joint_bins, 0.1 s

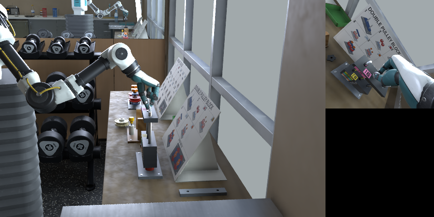R joints 27 34 97 24 -86 1, 533 -451 246, -1 -17 -98, 100 -4 0, 0, tips 18 45 124, 17 51 124, 6 45 63, -10 43 56, -22 42 51. Torso joints 447. Base. Camera 79 -1732 661, 35 89 -30, 93 -36 2

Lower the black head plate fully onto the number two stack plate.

127 128 128 128 129 128 0 128 128 128 128 128 128 128 128 128 128 128 128 128 128 128 128 128 128 128
